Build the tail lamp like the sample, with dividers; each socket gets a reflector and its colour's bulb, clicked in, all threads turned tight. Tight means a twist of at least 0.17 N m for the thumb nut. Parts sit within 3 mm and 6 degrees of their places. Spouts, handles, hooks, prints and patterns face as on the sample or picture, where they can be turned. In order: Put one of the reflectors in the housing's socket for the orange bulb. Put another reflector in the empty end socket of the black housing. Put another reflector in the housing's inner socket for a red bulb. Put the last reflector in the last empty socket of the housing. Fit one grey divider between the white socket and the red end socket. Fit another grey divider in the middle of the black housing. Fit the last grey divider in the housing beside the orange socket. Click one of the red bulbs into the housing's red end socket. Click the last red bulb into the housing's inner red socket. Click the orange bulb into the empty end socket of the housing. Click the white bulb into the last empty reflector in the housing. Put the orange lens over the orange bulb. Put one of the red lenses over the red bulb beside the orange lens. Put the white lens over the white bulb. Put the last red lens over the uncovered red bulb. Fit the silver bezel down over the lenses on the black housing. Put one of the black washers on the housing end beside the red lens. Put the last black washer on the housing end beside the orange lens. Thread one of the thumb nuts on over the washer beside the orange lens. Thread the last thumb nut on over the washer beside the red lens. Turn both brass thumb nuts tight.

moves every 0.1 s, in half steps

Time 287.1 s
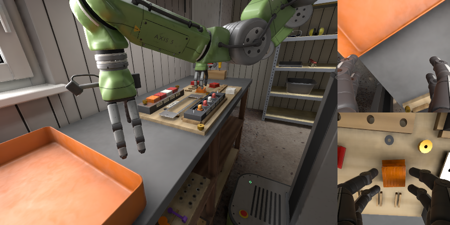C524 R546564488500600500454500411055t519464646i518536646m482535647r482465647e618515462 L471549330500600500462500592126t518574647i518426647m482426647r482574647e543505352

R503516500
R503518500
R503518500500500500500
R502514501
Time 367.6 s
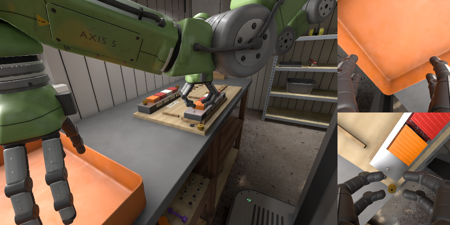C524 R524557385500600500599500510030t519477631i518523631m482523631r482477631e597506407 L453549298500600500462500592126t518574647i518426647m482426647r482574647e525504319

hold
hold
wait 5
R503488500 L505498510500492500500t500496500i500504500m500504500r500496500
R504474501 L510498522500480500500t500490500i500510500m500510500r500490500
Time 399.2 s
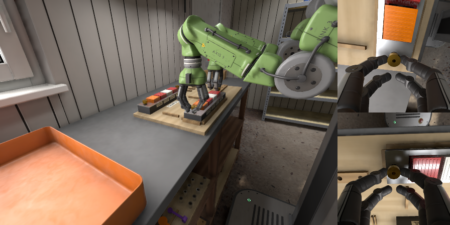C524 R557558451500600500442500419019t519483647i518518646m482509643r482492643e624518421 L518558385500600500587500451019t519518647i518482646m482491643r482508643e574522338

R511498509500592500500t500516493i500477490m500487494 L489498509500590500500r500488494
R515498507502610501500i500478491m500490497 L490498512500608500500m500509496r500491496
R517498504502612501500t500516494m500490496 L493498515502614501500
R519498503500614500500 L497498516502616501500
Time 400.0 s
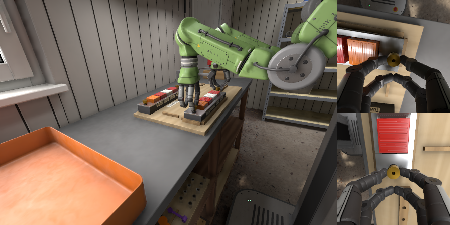C524 R564558452500600500421500562018t518483647i518517646m482506642r482495642e628522420 L516559391500600500446500416018t519517647i518483646m482494642r482506642e571518341

R505498497500530500500 L503498503500530500500
Ri500479491m500491496r500509496 Lt499486494i500519492m500507497r500493497
Lt499491497i500513496m500501500r500499500
Rt500513495i500482493m500493497r500507497 Lt499494498i500508497m500498501r500502501
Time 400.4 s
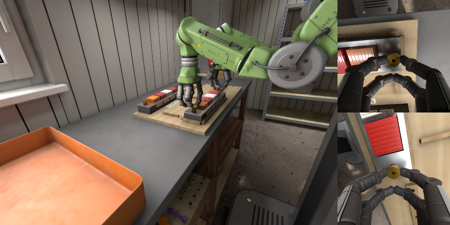C524 R564558452500600500430500572018t518483647i518517646m482506642r482494642e628522419 L516558392500600500436500424018t519517647i518482646m482494642r482506643e571518341

R500500500500496500500t500505498i500492498m500497499r500503499 L501498498500496500500t500498499i500504499m500499500r500501500
R499500502500492500500t500499500i500501500m500501500r500500499 L501498498500492500500t501500500i500501500m500501500r500499500
R500498503500484500500t500499500m500501500r500499500 L500498497500482500500t501501500i500500499m500500499r500500499
R499498502500472500500t500499500i500502500m500502500r500498500 L498500496500472500500t500501500i500499500r500501500
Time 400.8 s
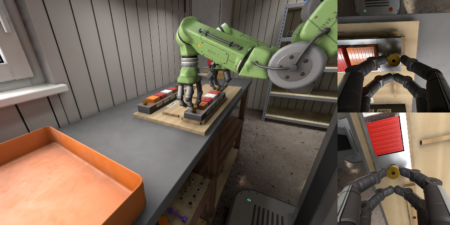C524 R564558452501600500426501567022t518481647i518519647m482507643r482493643e628522420 L516558391500600500441500419022t519519647i518481647m482492643r482507643e571518341

R495500503500442500500t500499500i500502500m500502500r500498500 L497500492500442500500t500502499i500498499m500498499r500502499
R489500506500408500500t500497500i500504500m500504500r500496500 L496498486500408500500t500503499i500497500m500496500r500503500
R485498503499390502500i500503500r500497500 L499498483500390500500i500497500r500503500
R484498500499386502500i500501500m500508502r500492502 L503500481500386500500i500499500m500493502r500508502
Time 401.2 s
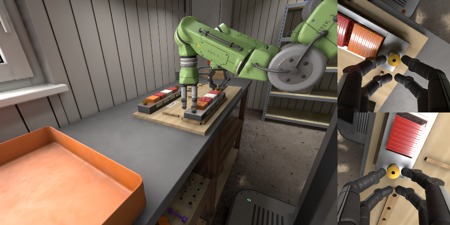C524 R562558453501600500403501523027t518479647i518522647m482510643r482490643e626521421 L515558389500600500487500401026t519521646i518479646m482490642r482509643e571519341

R485498495500384500500m500509503r500491503 L507500482500384500500t499500500m500492503r500509503
R485498493502386501500t500501499m500508503r500491503 L510500482500386500500m500492503r500509503
R486498488502386501500m500506502r500494502 L513498485500386500500m500494502r500506502
R490498487500388500500r500496501 L515498489500388500500r500504501
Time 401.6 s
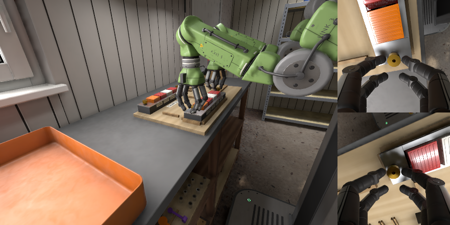C524 R558558452500600500426500432027t518479646i518522647m482519646r482481646e624519421 L517558385500600500575500434028t518522646i518478646m482481645r482519646e573521339

R495500490500424500500 L511500494500424500500m500497501
R498500496500470500500 L505500497500470500500
hold
hold
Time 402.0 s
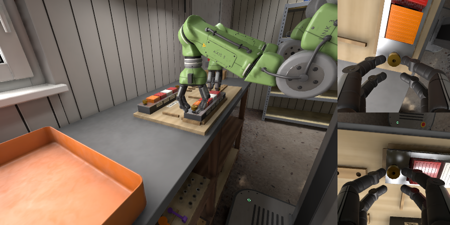C524 R557558451500600500454500411027t518479646i518522647m482521646r482479646e624518421 L518558385500600500593500463028t518522646i518478646m482479646r482521646e574522338

R503498500499504502500t500501500i500498500m500499500r500501500 L500500500500504500500t500499500i500501500m500501500r500499500
R503498500500506500500t500504500i500495500m500496500r500504500 L500498500499506502500t500496500i500505500m500504500r500496500
R503498500500508500500i500495500 L501498498499508502500
R503498500500510500500t500504500i500495500m500496500r500504500 L501500498500508500500t500496500m500504500r500496500
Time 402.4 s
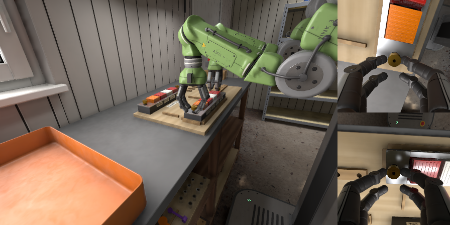C524 R557558451500600500450500413022t518481646i518519647m482518646r482481646e624518421 L518558385499600500591500460022t518519646i518481646m482481646r482518646e574522338

R502500501500516500500t500499500i500500499m500496500r500504500 L499500502500516500500t500501500i500501500m500504500r500496500
R503500503500528500500t500505498i500492497m500494498r500506498 L496498502500530500500t500497499i500505498m500504499r500496499
R508500507500564500500t500510496i500484494m500487495r500513495 L493498505500564500500t500491497i500513495m500511496r500489496
R513498509502596501500t500515494i500478491m500482492r500518492 L492500509500596500500t500485494i500520492m500517492r500483492
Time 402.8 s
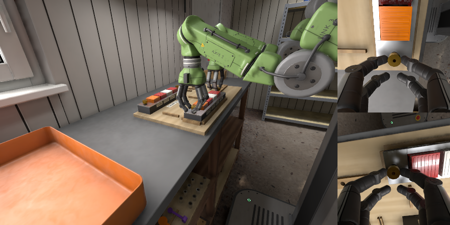C524 R558558452500600500429500430019t518482646i518518646m482511645r482488644e624519421 L517558385500600500577500436020t518519646i518482646m482487645r482513645e573522339

R518498507502610501500 L492500512500610500500t500485494i500520492m500516493r500484493
R519498506500614500500t500515495i500478491 L494498513500614500500t500484494i500521492m500511495
R519498503500616500500 L497498516500616500500
R518500497500614500500 L501498517500614500500
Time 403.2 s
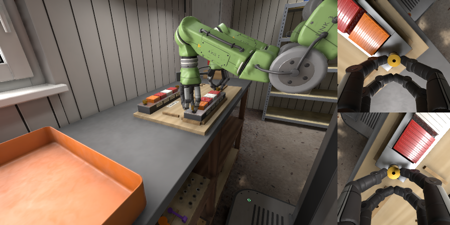C524 R561558453500600500400500507018t518483646i518517646m482506642r482494642e626521421 L516558389500600500503500400018t518517646i518483646m482494642r482506642e571520341

R518500494500614500500t500515494 L505500515500614500500i500521491
R515500492500608500500 L507500514500606500500
R510500495500568500500 L506498508500566500500
R504498498 L503498503500524500500
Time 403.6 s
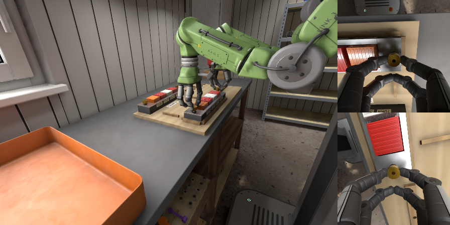C524 R564558452500600500430500571018t518483646i518517646m482506642r482494642e628522419 L517558392500600500437500422018t518517646i518483646m482494642r482506642e571518341

hold
hold
R502500501500496500500t500511496i500483494m500493497r500507497 L501498498502496501500t500489496i500517494m500507497r500493497
R502500501500490500500t500504499i500494498m500498499r500502499 L500498497502490501500t500496499i500506498m500502499r500498499
